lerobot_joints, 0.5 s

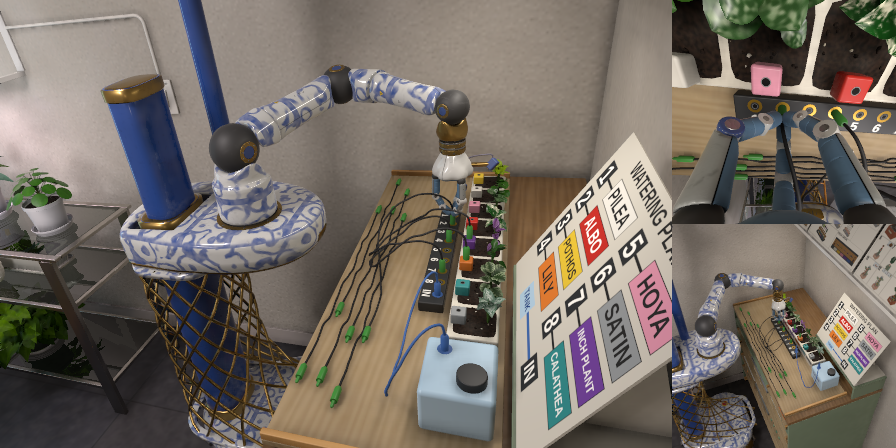R joints -65 79 -86 97 79 83 84, 531 143 78, 1 -2 -100, -42 -91 2, 2, tips 0 -11 145, 6 3 147, -7 4 147. Torso joints 581. Base. Camera 622 -910 661, -31 81 -50, 95 29 -11
{"j1.pos": -64.9, "j2.pos": 79.1, "j3.pos": -85.9, "j4.pos": 96.8, "j5.pos": 78.8, "j6.pos": 83.4, "j7.pos": 83.8, "grip.pos": 1, "thumb_x.pos": 0.0, "thumb_y.pos": -11.4, "thumb_z.pos": 144.9, "index_x.pos": 6.4, "index_y.pos": 2.6, "index_z.pos": 147.0, "middle_x.pos": -7.1, "middle_y.pos": 3.6, "middle_z.pos": 147.3, "t1.pos": 581.5, "forward.pos": 0.0, "left.pos": 0.0, "turn_left.pos": 0.0}

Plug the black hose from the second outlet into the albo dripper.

{"j1.pos": -65.1, "j2.pos": 78.4, "j3.pos": -86.4, "j4.pos": 96.7, "j5.pos": 78.0, "j6.pos": 83.9, "j7.pos": 84.0, "grip.pos": 16, "thumb_x.pos": 0.0, "thumb_y.pos": -21.1, "thumb_z.pos": 146.4, "index_x.pos": 18.5, "index_y.pos": 10.1, "index_z.pos": 146.4, "middle_x.pos": -18.3, "middle_y.pos": 10.4, "middle_z.pos": 146.1, "t1.pos": 581.6, "forward.pos": 0.1, "left.pos": 0.0, "turn_left.pos": 0.0}
